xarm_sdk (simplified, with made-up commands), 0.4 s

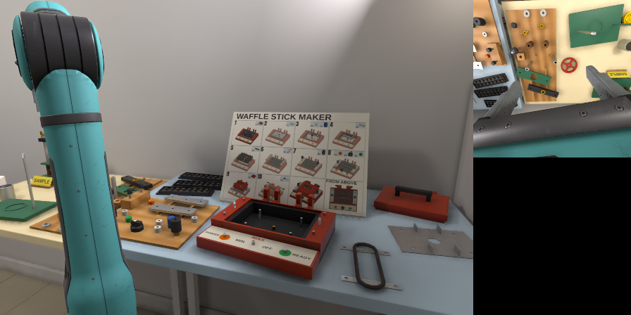R 517 401 310, 0 0 -100, 0 100 0, 110. Camera -349 -310 368, 96 14 -24, 14 -99 -2
arm.set_servo_cartesian([516.8, 400.7, 309.5, -179.9, -0.1, 180.0])
arm.set_gripper_position(850)

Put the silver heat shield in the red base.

arm.set_servo_cartesian([516.1, 391.5, 311.9, -179.9, -0.1, 180.0])
arm.set_gripper_position(572)
